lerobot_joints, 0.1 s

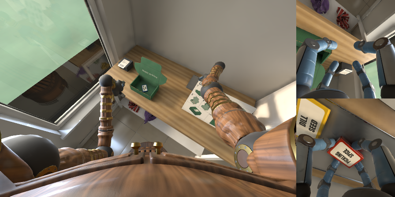R joints 13 47 48 34 -35 -73 -75, 735 -571 872, 0 0 -100, 80 59 0, 78, tips 0 -49 178, 35 0 178, 0 49 178, -34 0 179. L joints -18 -1 17 118 -1 -96 -43, 606 236 1028, 36 1 -93, -68 69 -25, 66, tips 0 42 178, 43 0 179, 0 -43 179, -42 0 178. Torso joints 611. Base. Head -1 62. Camera 101 -2 1836, 47 -1 -88, -2 -100 0
{"right_j1.pos": 12.7, "right_j2.pos": 47.5, "right_j3.pos": 47.8, "right_j4.pos": 34.1, "right_j5.pos": -34.8, "right_j6.pos": -73.3, "right_j7.pos": -74.8, "right_grip.pos": 40, "right_thumb_x.pos": 0.0, "right_thumb_y.pos": -48.6, "right_thumb_z.pos": 177.8, "right_index_x.pos": 34.8, "right_index_y.pos": -0.1, "right_index_z.pos": 178.3, "right_middle_x.pos": 0.4, "right_middle_y.pos": 49.3, "right_middle_z.pos": 178.3, "right_ring_x.pos": -34.2, "right_ring_y.pos": 0.0, "right_ring_z.pos": 178.5, "left_j1.pos": -17.9, "left_j2.pos": -0.8, "left_j3.pos": 16.9, "left_j4.pos": 118.2, "left_j5.pos": -0.6, "left_j6.pos": -96.4, "left_j7.pos": -42.9, "left_grip.pos": 34, "left_thumb_x.pos": 0.0, "left_thumb_y.pos": 42.3, "left_thumb_z.pos": 178.4, "left_index_x.pos": 42.9, "left_index_y.pos": -0.1, "left_index_z.pos": 178.8, "left_middle_x.pos": -0.1, "left_middle_y.pos": -43.0, "left_middle_z.pos": 179.0, "left_ring_x.pos": -42.3, "left_ring_y.pos": -0.1, "left_ring_z.pos": 178.3, "t1.pos": 610.8, "forward.pos": 0.0, "left.pos": 0.0, "turn_left.pos": 0.0, "pan.pos": -0.9, "tilt.pos": 61.9}

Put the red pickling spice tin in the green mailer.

{"right_j1.pos": 9.9, "right_j2.pos": 46.5, "right_j3.pos": 48.3, "right_j4.pos": 40.2, "right_j5.pos": -33.7, "right_j6.pos": -77.4, "right_j7.pos": -75.4, "right_grip.pos": 33, "right_thumb_x.pos": 0.0, "right_thumb_y.pos": -25.6, "right_thumb_z.pos": 168.9, "right_index_x.pos": 3.7, "right_index_y.pos": 0.4, "right_index_z.pos": 160.7, "right_middle_x.pos": 0.3, "right_middle_y.pos": 17.7, "right_middle_z.pos": 165.2, "right_ring_x.pos": -2.3, "right_ring_y.pos": -0.2, "right_ring_z.pos": 161.8, "left_j1.pos": -17.8, "left_j2.pos": -0.8, "left_j3.pos": 16.9, "left_j4.pos": 118.2, "left_j5.pos": -0.5, "left_j6.pos": -96.3, "left_j7.pos": -42.9, "left_grip.pos": 34, "left_thumb_x.pos": 0.0, "left_thumb_y.pos": 41.8, "left_thumb_z.pos": 178.6, "left_index_x.pos": 43.2, "left_index_y.pos": -0.5, "left_index_z.pos": 178.7, "left_middle_x.pos": -0.3, "left_middle_y.pos": -42.8, "left_middle_z.pos": 179.4, "left_ring_x.pos": -42.4, "left_ring_y.pos": -0.1, "left_ring_z.pos": 178.3, "t1.pos": 610.8, "forward.pos": 0.0, "left.pos": 0.0, "turn_left.pos": 0.0, "pan.pos": -0.8, "tilt.pos": 61.9}
